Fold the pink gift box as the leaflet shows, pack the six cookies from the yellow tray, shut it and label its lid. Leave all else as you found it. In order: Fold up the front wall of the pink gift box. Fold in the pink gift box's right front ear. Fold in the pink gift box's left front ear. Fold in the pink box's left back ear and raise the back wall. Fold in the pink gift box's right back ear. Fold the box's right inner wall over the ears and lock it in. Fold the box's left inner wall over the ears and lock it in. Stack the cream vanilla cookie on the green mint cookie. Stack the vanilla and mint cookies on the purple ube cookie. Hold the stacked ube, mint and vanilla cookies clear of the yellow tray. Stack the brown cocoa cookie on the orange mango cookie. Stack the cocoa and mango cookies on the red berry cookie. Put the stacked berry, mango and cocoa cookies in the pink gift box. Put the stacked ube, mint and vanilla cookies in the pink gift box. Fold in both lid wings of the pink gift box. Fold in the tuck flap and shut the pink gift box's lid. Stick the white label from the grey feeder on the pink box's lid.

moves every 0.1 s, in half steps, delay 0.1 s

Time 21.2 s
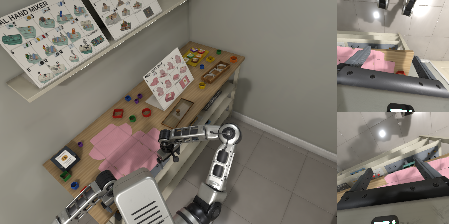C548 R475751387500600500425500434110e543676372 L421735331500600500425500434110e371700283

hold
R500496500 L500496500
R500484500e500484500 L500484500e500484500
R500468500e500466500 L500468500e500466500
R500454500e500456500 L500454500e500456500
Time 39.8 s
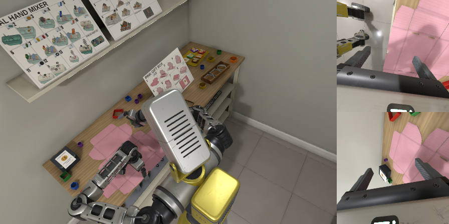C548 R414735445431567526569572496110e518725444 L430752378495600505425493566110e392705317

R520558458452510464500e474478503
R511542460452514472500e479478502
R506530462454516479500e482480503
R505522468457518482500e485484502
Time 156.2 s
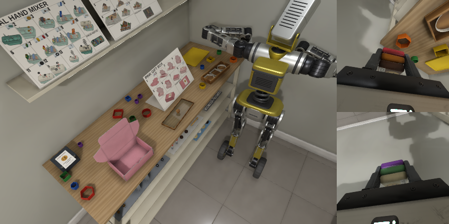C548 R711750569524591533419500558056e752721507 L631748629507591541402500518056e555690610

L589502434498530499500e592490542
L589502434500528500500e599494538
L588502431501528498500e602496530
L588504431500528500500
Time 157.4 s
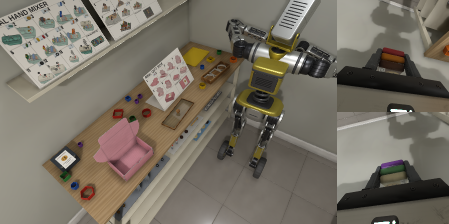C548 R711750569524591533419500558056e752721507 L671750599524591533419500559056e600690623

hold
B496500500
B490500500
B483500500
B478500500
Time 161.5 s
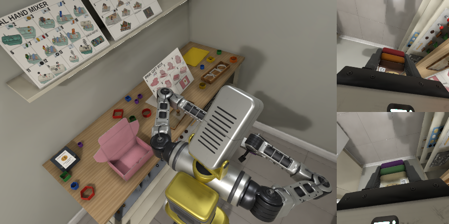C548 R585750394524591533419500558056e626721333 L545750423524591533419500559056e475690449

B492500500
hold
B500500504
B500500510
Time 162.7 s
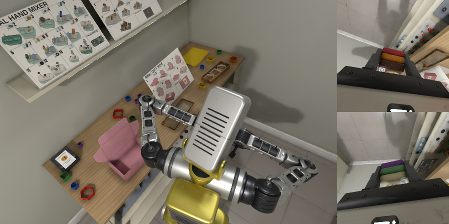C548 R569750406517591537409500541056e621721351 L523750426517591537409500541056e451690437

B500500568
B500500572
R498498499 B500500575
B500500579
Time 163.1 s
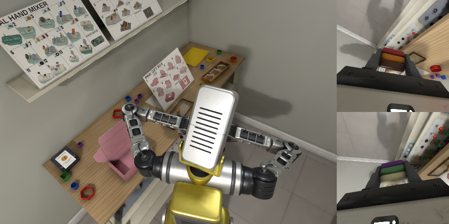C548 R551750417509591540402500521056e614721373 L503750428509591540402500521056e431690424

B500500581
B500500583
B500500585
B500500586
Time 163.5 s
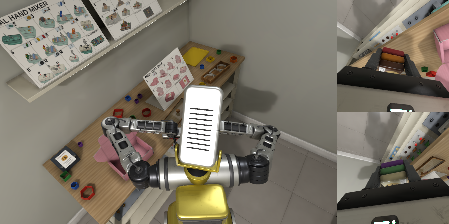C548 R528750425499591541400500497056e600721398 L479750424499591541400500497056e410690403

B500500585
B500500584
B500500583
B500500581
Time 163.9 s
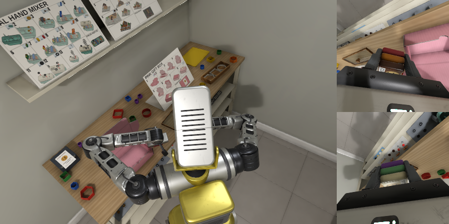C548 R503750427488591539404500471056e580721419 L455750413489591539404500472056e394690376

B500500579
B500500576
B500500572
B500500567
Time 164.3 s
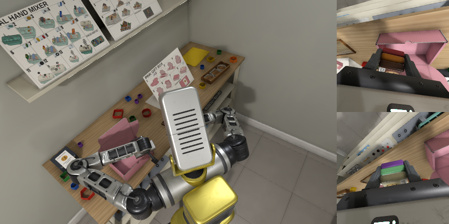C548 R480750424480591535413500450056e556721434 L437750399480591536413500450056e386690348

B500500562
B500500557
B500500552
B500500546
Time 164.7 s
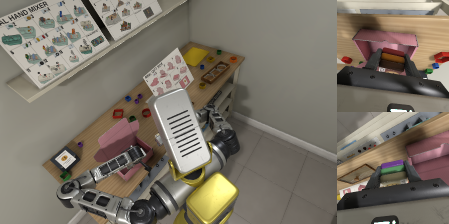C548 R463750417474591531424500435056e535721441 L425750385474591531424500435056e385690325

R502500501 B500500539
B500500532
B500500525
B500500518
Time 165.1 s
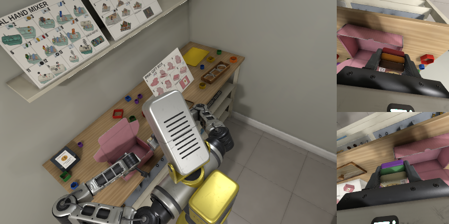C548 R454750412470591528432500427056e522721444 L420750376470591528431500427056e386690310

R502498501 L501500502 B500500510
hold
hold
R499500502
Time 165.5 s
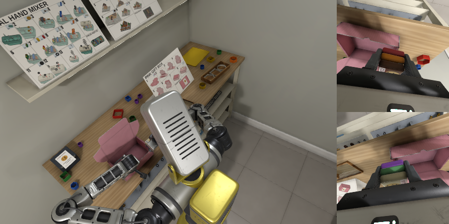C548 R452750411470591527434500425056e518721445 L418750374470591527433500426056e387690306

hold
R500500500
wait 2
R502500509 L487510538
R503502518e514484508 L476522578
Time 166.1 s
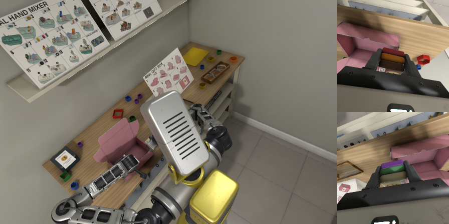C548 R452750411470591527433500425056e518721445 L418750374470591527433500426056e387690306

R504504524e521478514 L473530596
R504502522e520480512 L473536590
R505502520e519486507 L479558567
R503502519500502500500 L486580542
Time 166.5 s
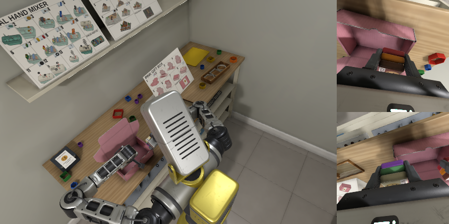C548 R453751415470591527433500425056e522717447 L413756392470592527433500425056e389694318

R501502513 L495596519
R501500504 L498596506e511548511
L500572500
L500540500
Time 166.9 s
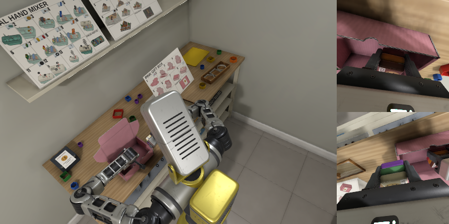C548 R453751418470591527433500426056e524716448 L411775397470591527433500426056e392704323

L500516500
L501504498500500500515
L501502498498502499514
hold
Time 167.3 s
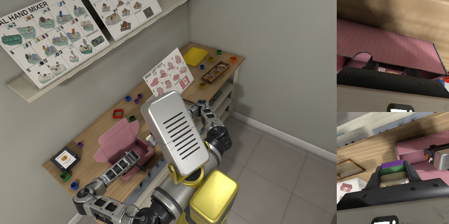C548 R453751418470591527433500426056e524716448 L411780398470591528433500426057e393706323

L500500500500500500500
L502492501
L502452501
L498410499
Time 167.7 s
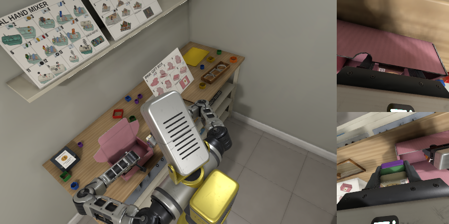C548 R453751418470591527433500426056e524716448 L411780397470591527433500426070e393706323

L495392496502506501500e485438481
L490398493502514501500e483438470
L480426490504526501500e482456453
L475456487504534499496
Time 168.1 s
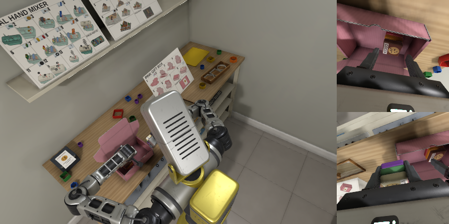C548 R453751418470591527433500426056e524716448 L410759397471591530429501429070e390695319

L471474484506538500500
R496500501 L471478484506540500500
R478502498 L473478484506540500497
R455504496 L471478486506538502494
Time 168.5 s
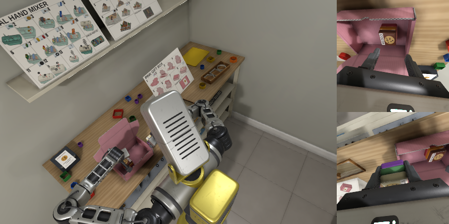C548 R453751418470591527433500426056e524716447 L404752393481589540413503451066e386691306

R443506495 L471480486506538502500
R443506495 L471480484506538500500
R445506495 L471478484506538500500
R446508493 L471478484506540502495
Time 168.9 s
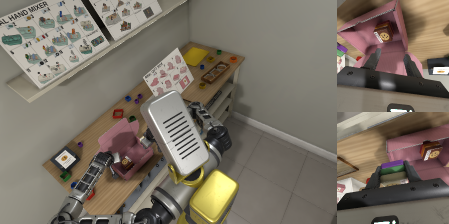C548 R442752417470592527433500426056e515717445 L398747390493587548403505478060e386691294

R446512491 L471478484506540502500
R449516488 L473480484506540500497
R452522487 L473480484506540500500
R457524484 L471478484506538502497
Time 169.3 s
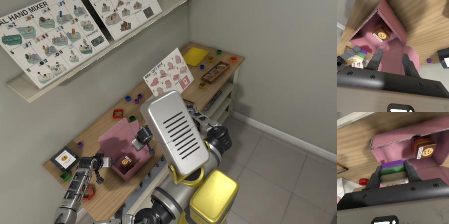C548 R431755415470592527433500426056e505719441 L392742387508585552400505507052e386691286

R474516489 L471478484506538502500e500500492
L473480484506540502500e499500498
L473478484508540500500e499502504
L471478486506540500495
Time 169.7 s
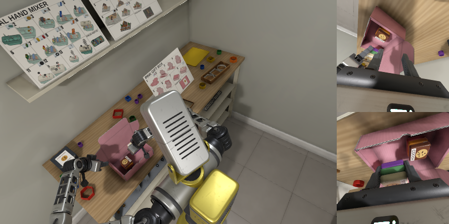C548 R425759413470591527433500426056e500720438 L386738383522583551406503535049e387692284

L468480489506540502500
L461484497506538502497
L444496522504528501500
L432506543502518501500
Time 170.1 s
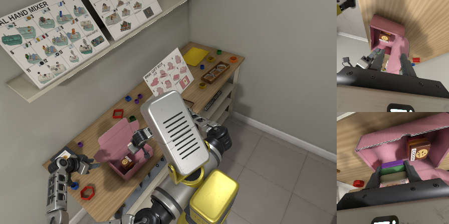C548 R425758413470591527433500426056e500720438 L379733381537580547420501560041e386693288

L450508536502510501500
L481504515
hold
L500500500
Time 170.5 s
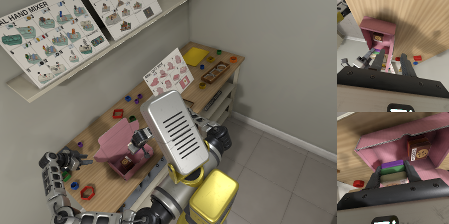C548 R425759413470591527433500426056e500720438 L369734387541579545426500568041e386694302

hold
hold
hold
hold
hold
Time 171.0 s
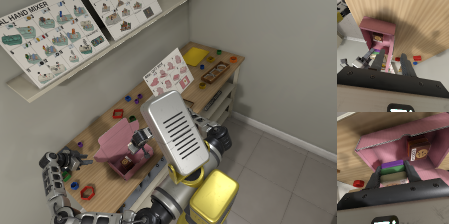C548 R425758413470591527433500426056e501720438 L369734387541580545426500567041e386694302

R500536500
R500574500
R502590501e513532491
R499582502
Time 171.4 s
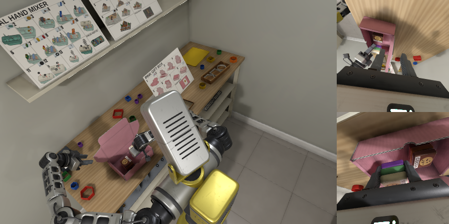C548 R425769413470591527433500426056e502724437 L369734387540580545426500567041e386694302

R500560500
R501536498
R501516498
R500504500500500500514
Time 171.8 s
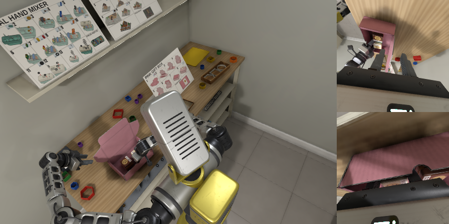C548 R425780413470591527433500426056e503728435 L369734387540580545426500567041e386694302

hold
hold
hold
hold
hold
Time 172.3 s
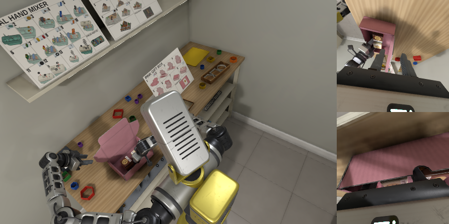C548 R425780413470591527433500426070e504729435 L369734387540580545426500567041e386694302

R500492500
R500452500
R499410502500498500500
R501392504500494500500e492450523
